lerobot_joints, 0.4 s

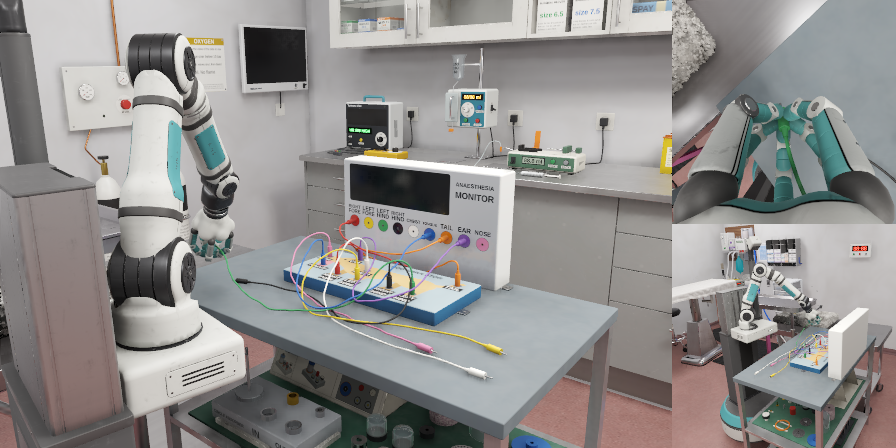R joints -48 15 120 46 24 93, 376 462 78, 8 52 -85, 13 -85 -51, 8, tips 0 -14 144, 11 -4 142, 7 8 142, -7 9 142, -12 -4 142. Torso joints 602. Base. Camera -259 -909 537, 59 77 -26, 79 -61 -2
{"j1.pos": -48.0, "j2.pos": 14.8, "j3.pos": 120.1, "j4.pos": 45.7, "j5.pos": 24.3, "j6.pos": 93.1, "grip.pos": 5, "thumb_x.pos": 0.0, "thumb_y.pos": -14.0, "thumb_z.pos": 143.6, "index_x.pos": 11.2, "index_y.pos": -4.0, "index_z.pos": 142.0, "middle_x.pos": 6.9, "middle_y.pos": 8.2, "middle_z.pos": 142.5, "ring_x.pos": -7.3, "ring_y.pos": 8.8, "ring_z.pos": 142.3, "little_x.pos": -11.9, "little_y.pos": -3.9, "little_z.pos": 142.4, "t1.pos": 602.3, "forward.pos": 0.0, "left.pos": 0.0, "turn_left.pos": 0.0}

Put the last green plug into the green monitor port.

{"j1.pos": -43.8, "j2.pos": 7.2, "j3.pos": 127.4, "j4.pos": 46.3, "j5.pos": 4.4, "j6.pos": 90.9, "grip.pos": 0, "thumb_x.pos": 0.0, "thumb_y.pos": -3.8, "thumb_z.pos": 137.6, "index_x.pos": -2.8, "index_y.pos": 1.0, "index_z.pos": 133.0, "middle_x.pos": -1.2, "middle_y.pos": -2.8, "middle_z.pos": 134.4, "ring_x.pos": 0.7, "ring_y.pos": -1.2, "ring_z.pos": 135.2, "little_x.pos": 1.5, "little_y.pos": 0.7, "little_z.pos": 134.0, "t1.pos": 602.2, "forward.pos": 0.0, "left.pos": 0.0, "turn_left.pos": 0.0}
